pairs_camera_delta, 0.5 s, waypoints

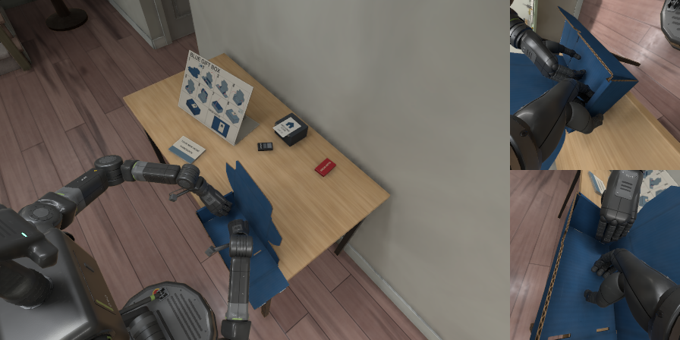R -70 263 1121, 6 54 84, -23 -81 54, 40, tips 15 19 124, 21 74 125, 4 74 125, -12 75 122, -28 77 109. L -142 147 1185, 26 17 95, -55 -78 29, 23, tips 16 -32 123, 21 -72 125, 4 -69 125, -13 -65 122, -28 -67 109. Base. Camera 1091, -1 -56 -83

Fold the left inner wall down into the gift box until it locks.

R: position x=+0 y=+10 z=+11 rotation rx=+0.4 ry=-0.4 rz=+0.2 grip=-15 thumb thumb_x=+0 thumb_y=+5 thumb_z=+0 index index_x=+0 index_y=-1 index_z=+0 middle middle_x=+0 middle_y=+1 middle_z=+0 ring ring_x=+0 ring_y=+0 ring_z=+0 little little_x=+0 little_y=+0 little_z=+0 | L: position x=+0 y=-5 z=-1 rotation rx=-0.6 ry=+0.9 rz=+0.1 grip=-19 thumb thumb_x=-1 thumb_y=-11 thumb_z=-3 index index_x=+0 index_y=+11 index_z=-2 middle middle_x=+0 middle_y=+9 middle_z=-2 ring ring_x=+0 ring_y=+2 ring_z=+0 little little_x=+0 little_y=+2 little_z=+0 | base forward=+0 left=+0 turn_left=+0.0
